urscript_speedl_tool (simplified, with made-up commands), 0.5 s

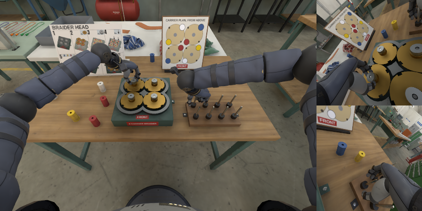R 182 501 422, 0 100 0, 85 0 53, 44, tips 15 17 124, 24 76 126, 7 77 125, -10 41 66, -22 40 59. L -134 460 531, 0 100 0, -67 0 -74, 23, tips 17 -29 124, 24 -68 125, 6 -64 125, -10 -41 63, -21 -40 57. Base. Head 0 52. Camera 571, 0 78 62, 100 0 0

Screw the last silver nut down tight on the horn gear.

right: speedl(in_tool([0.000, 0.000, 0.000, 0.00, 0.00, 0.00]), a=5)
right: rq_move(137)
right: set_thumb([0.000, 0.000, 0.000])
right: set_index([0.000, 0.000, 0.000])
right: set_middle([0.000, 0.000, 0.000])
right: set_ring([0.000, 0.000, 0.000])
right: set_little([0.000, 0.000, 0.000])
left: speedl(in_tool([-0.002, -0.003, 0.000, 0.00, 0.00, 0.73]), a=5)
left: rq_move(243)
left: set_thumb([-0.003, -0.007, -0.001])
left: set_index([0.000, 0.006, 0.000])
left: set_middle([0.000, 0.003, -0.001])
left: set_ring([0.000, 0.001, -0.002])
left: set_little([0.001, 0.000, -0.002])
set_base([0.000, 0.000, 0.000])
set_head([0.00, 0.00])
